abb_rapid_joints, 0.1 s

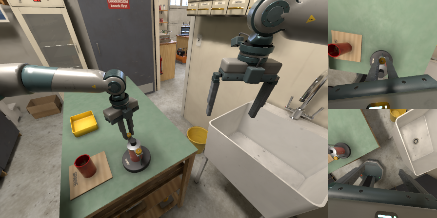R joints 120 42 -92 115 -62 97 -105, 488 -188 1181, 0 0 -100, 0 -100 0, 128. L joints 106 43 -105 118 -81 81 127, 532 197 996, 1 0 -100, 81 -59 1, 24. Torso joints 700. Base. Camera 143 6 1440, 80 6 -60, 7 -100 0
T_ROB_R: MoveAbsJ [120.1,41.8,-91.8,114.9,-62.0,96.9,-105.5], vmax, fine, tool0;
T_ROB_R: g_MoveTo 128.0;
T_ROB_L: MoveAbsJ [106.4,42.7,-104.9,117.7,-81.4,81.0,126.9], vmax, fine, tool0;
T_ROB_L: g_MoveTo 23.7;
Set_torso [700.4];
Set_base [0.0,0.0,0.0];

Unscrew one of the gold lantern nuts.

T_ROB_L: MoveAbsJ [107.8,42.4,-106.6,117.8,-80.9,79.7,155.7], vmax, fine, tool0;
T_ROB_L: g_MoveTo 17.8;
Set_base [-0.1,-0.2,0.0];
